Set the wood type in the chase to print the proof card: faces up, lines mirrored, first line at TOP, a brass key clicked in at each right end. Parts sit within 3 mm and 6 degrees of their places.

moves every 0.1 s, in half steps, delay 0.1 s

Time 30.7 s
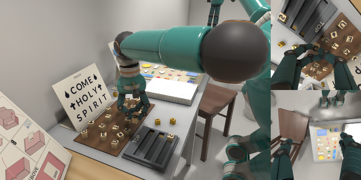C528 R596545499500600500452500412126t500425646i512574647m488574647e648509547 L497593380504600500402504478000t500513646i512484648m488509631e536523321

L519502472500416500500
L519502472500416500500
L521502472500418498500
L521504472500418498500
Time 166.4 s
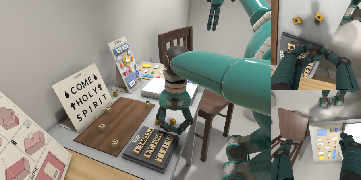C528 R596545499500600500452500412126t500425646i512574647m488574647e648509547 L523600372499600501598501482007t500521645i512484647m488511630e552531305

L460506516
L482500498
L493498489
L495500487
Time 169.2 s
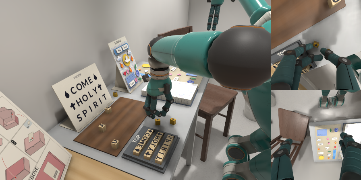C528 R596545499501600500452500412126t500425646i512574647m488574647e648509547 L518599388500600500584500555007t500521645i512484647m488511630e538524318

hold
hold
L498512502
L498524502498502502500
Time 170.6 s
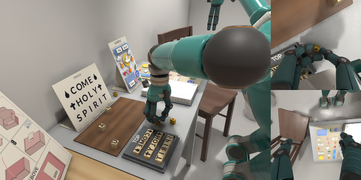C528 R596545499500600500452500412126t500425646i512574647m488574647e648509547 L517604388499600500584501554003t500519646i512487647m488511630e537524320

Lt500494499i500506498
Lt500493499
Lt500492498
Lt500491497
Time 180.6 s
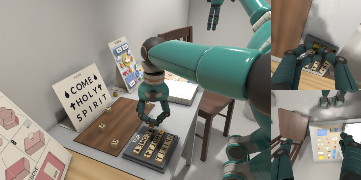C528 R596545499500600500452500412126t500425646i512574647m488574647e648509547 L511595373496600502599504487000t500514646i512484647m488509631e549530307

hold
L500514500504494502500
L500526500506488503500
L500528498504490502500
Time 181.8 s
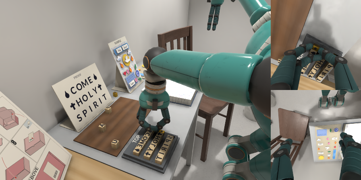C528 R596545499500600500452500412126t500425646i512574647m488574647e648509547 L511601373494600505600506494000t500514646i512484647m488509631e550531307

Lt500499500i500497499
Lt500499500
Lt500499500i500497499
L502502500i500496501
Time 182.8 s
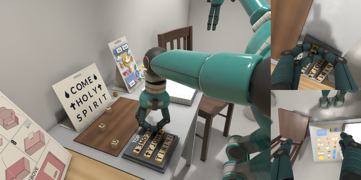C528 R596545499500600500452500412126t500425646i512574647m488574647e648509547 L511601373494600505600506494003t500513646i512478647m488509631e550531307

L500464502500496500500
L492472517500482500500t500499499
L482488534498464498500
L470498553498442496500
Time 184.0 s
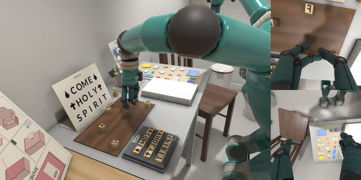C528 R596545499501600500452500412126t500425646i512574647m488574647e648509547 L492597408501600502523498597004t500515646i512477646m488510631e524517343

L462500570504418498500
L464504571506416499500
L464506571506416501500
L464506571506416501500
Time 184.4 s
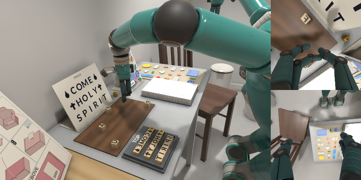C528 R596545499501600500452500412126t500425646i512574647m488574647e648509547 L484597423499600506461495592004t500515646i512477647m488510631e520517359

L464506571506416501500e492496576
L464506571506416501500e494500578
L464506569504420502500e496508576
L474508554504438502500e499506562
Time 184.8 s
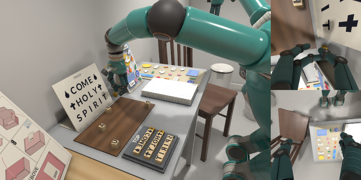C528 R596545499500600500452500412126t500425646i512574647m488574647e648509547 L475599439494600507414492551004t500515646i512477647m488510631e518518376

L484504534504458502500e499504542
L490500515502480502500
L498500504
hold
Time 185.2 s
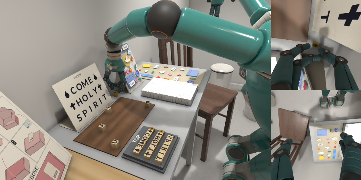C528 R596545499501600500452500412126t500425646i512574647m488574647e648509547 L473599443492599507406490533004t500515646i512477647m488510631e518519381

L500500500500500500500
hold
L500502500500498500500
L496504502500494500500
L494506503498490500500
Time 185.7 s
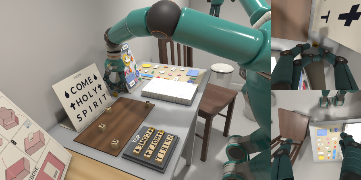C528 R596545499500600500452500412126t500425646i512574647m488574647e648509547 L472599443492599507405490531004t500515646i512477647m488510631e518519382

L496512502498490500500
L498518502
L500520500
L500518500
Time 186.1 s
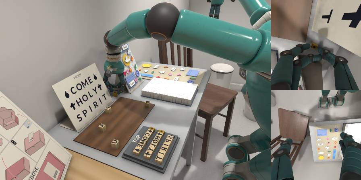C528 R596545499500600500452500412126t500425646i512574647m488574647e648509547 L472603444491599506404490527004t500515646i512477647m488510631e518521383

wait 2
L500500500
hold
Li500503501
hold
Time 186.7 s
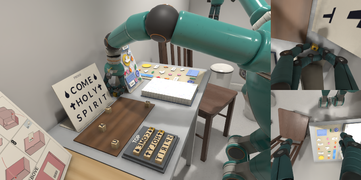C528 R596545499500600500452500412126t500425646i512574647m488574647e648509547 L472604444491599506404490527004t500515646i512477647m488510631e518521383

Lt500498499i500503500
Li500505499
Li500505499
hold
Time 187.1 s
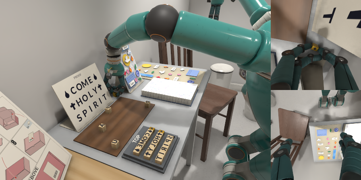C528 R596545499500600500452500412126t500425646i512574647m488574647e648509547 L472604444491599506404490527002t500515646i512481647m488510631e518521383

Li500504500
Li500504500
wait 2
L500486500t500495499
L500470500t500494499
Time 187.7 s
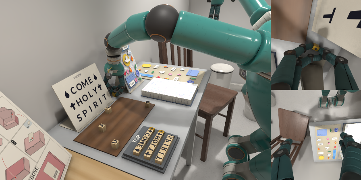C528 R596545499500600500452500412126t500425646i512574647m488574647e648509547 L472604444491599506404490527001t500515646i512484647m488510631e518521383

L500456500
L504450498t500493498
L521464492t500492497
L540484480t500492497
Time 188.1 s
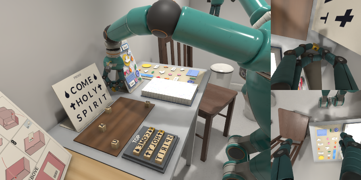C528 R596545499501600500452500412126t500425646i512574647m488574647e648509547 L473594443491599506404490527000t500514646i512483648m488509631e519516381

L559492456498498498500
L569492435496496496500e511476417
L569494421496494496500e509494402
L566496415496494496500e513502399
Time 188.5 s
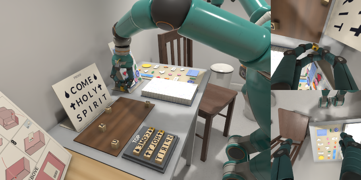C528 R596545499500600500452500412126t500425646i512574647m488574647e648509547 L486593433493600505404492525000t500513646i512483648m488509631e521511363

L562496412498494496500e517512397
L558496412497494494500e521520400
L556498410497494494500e530514405
L556500408496494496500e536522405
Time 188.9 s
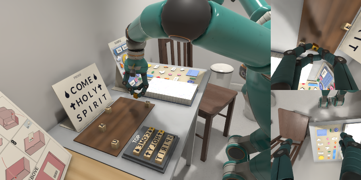C528 R596545499500600500452500412126t500425646i512574647m488574647e648509547 L500592413496600503402495521000t500513646i512483648m488509631e527514341

L554502407496494496500e541534404
L551504405497494494500
L551504405497496494500
L551506405496496496500
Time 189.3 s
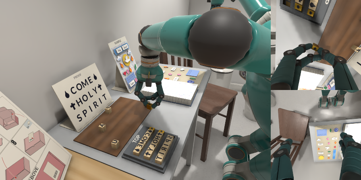C528 R596545499500600500452500412126t500425646i512574647m488574647e648509547 L512593393499600502401498516000t500513646i512483648m488509631e538522319

L549510405496496496500
L546512406
L536512429
L523510454
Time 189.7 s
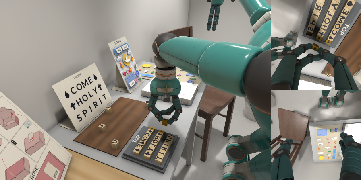C528 R596545499500600500452500412126t500425646i512574647m488574647e648509547 L523595373500600501401500514000t500513646i512483648m488509631e554533303

L510504479
L503502494
hold
L500500500
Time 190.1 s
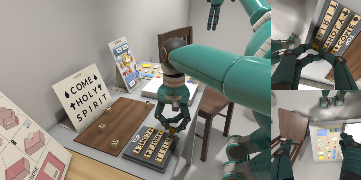C528 R596545499500600500452500412126t500425646i512574647m488574647e648509547 L525596369501600501401501515000t500513646i512483648m488509631e557534301

L500500500500496500500e500508498
L500502502499486506500
L498506502497480510500
L498514502497486508500
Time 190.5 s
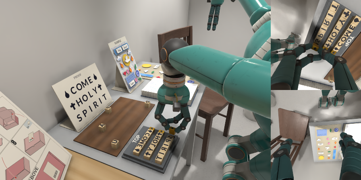C528 R596545499501600500452500412126t500425646i512574647m488574647e648509547 L525596369498600500400498508000t500513646i512483648m488509631e557535301

L498520502
L500522500
L500520500
hold
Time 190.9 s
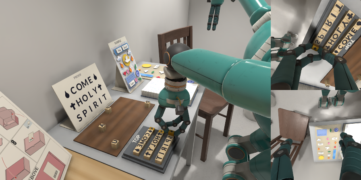C528 R596545499500600500452500412126t500425646i512574647m488574647e648509547 L525600369496600499400496504000t500512646i512483648m488509631e557534302

L500504500t500501500
hold
Lt500501499
hold
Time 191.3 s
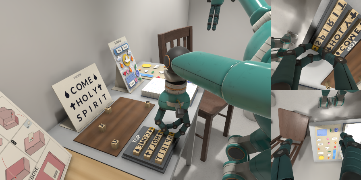C528 R596545499500600500452500412126t500425646i512574647m488574647e648509547 L525601369496600499400496504000t500513646i512483648m488509631e557534302

Lt500499499i500503499
Lt500500501i500496500
Lt500500501i500497499
Lt500499500i500497499
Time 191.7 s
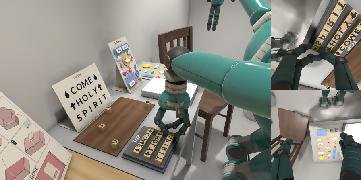C528 R596545499500600500452500412126t500425646i512574647m488574647e648509547 L525601369496600499400496504001t500514646i512482648m488509631e557534302

Lt500500499i500496500
Li500497501
hold
hold
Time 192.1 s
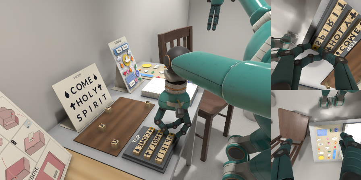C528 R596545499500600500452500412126t500425646i512574647m488574647e648509547 L525601369496600499400496504003t500514645i512478648m488510630e557534302

hold
Li500501500
Li500500499
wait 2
L500482500
L504464500500498498500
L520466498502496486500t500499500
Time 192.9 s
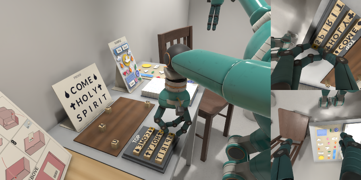C528 R596545499501600500452500412126t500425646i512574647m488574647e648509547 L525597369496600499400496503004t500515645i512478647m488510630e557534301

L537478494503494474500
L541486494503492470500t500499500
L535492496503494474500e500508500
L520498498502496484500
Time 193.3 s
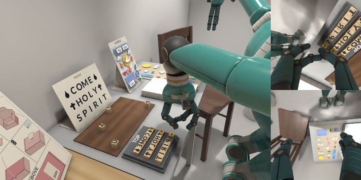C528 R596545499500600500452500412126t500425646i512574647m488574647e648509547 L534594368515599502401515498004t500515646i512478647m488510630e558535301

L506500499
hold
hold
Lt500509500i500501500
Lt500518500
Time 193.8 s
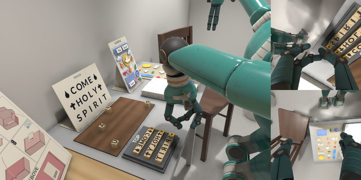C528 R596545499501600500452500412126t500425646i512574647m488574647e648509547 L535594368518598502402518498005t500517646i512478647m488510630e559536301

Lt500518500
Lt500515500
hold
hold
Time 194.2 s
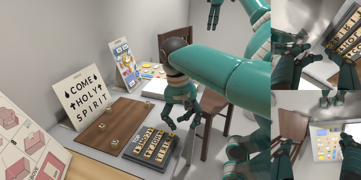C528 R596545499500600500452500412126t500425646i512574647m488574647e648509547 L535594368518598502402518498024t500536646i512478647m488511630e559536301

hold
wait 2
L500510498
L502518498
L502518498
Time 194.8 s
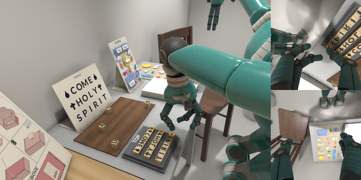C528 R596545499500600500452500412126t500425646i512574647m488574647e648509547 L535595368518598502402518498026t500537646i512478647m488511630e559536301

L500516498498502500500
L498516500
L498518500500500500500
L500522500t500502500
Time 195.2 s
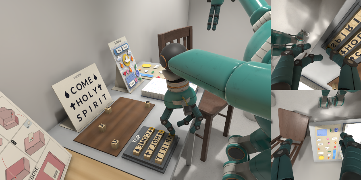C528 R596545499500600500452500412126t500425646i512574647m488574647e648509547 L534598367517599501402517498023t500535645i512478647m488511630e558535301

L502524500t500504501
Lt500507502
L506520499t500511504
Lt500513504
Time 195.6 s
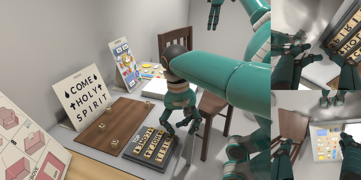C528 R596545499500600500452500412126t500425646i512574647m488574647e648509547 L534599367515599501401515498022t500533644i512478647m488511630e559535301

hold
Lt500514504
L504514500t500515503
L504504500t500516503
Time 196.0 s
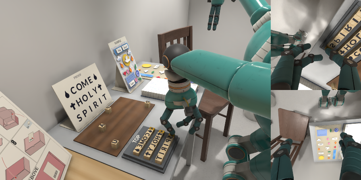C528 R596545499500600500452500412126t500425646i512574647m488574647e648509547 L534598367514599501401514498023t500535646i512478647m488511630e559535300

L500496500t500515501
L496490502t500512499
L483490506t500506498
L470492513t500504498
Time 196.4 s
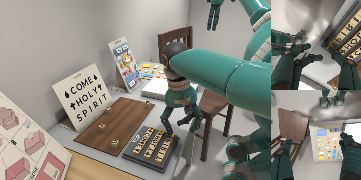C528 R596545499501600500452500412126t500425646i512574647m488574647e648509547 L534596368517599501401517498035t500547647i512478647m488511630e557534301

L466500518t500503499
L468504519t500502499
L481508512
L496512504
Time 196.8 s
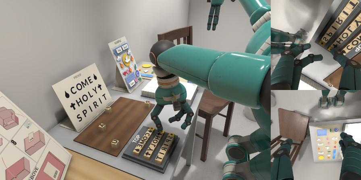C528 R596545499500600500452500412126t500425646i512574647m488574647e648509547 L527596371518598501402518498039t500550646i512478647m488511630e551531306

L500516500
L500518498t500502500
L500520498t500503499
L502520496
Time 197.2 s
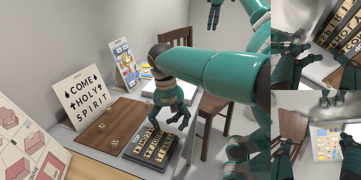C528 R596545499500600500452500412126t500425646i512574647m488574647e648509547 L527599372517599502401517498039t500551645i512478647m488511630e551531306

hold
hold
hold
L504516496
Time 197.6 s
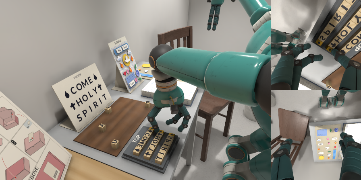C528 R596545499500600500452500412126t500425646i512574647m488574647e648509547 L527599372515599502401515499039t500551643i512478647m488511630e551531306

L504518496
L504518496
hold
hold
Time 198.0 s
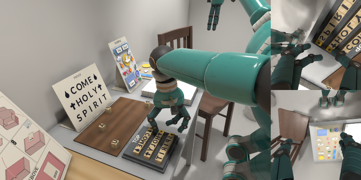C528 R596545499500600500452500412126t500425646i512574647m488574647e648509547 L527601372515599501401515498041t500553643i512478647m488511630e551531306

L502510496t500501501
hold
L502516496
L502520496
hold
